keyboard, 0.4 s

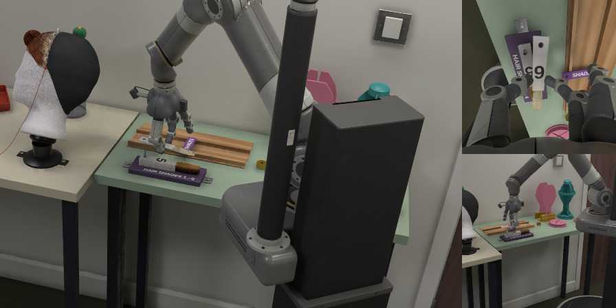R -94 971 1755, 5 99 9, 38 -10 92, 21, tips 0 -24 176, 30 99 175, 0 20 178, -30 99 175. Base. Camera 1059, 5 49 87, 100 -9 0

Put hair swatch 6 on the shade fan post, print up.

> d9 f7 s18 q9 x15
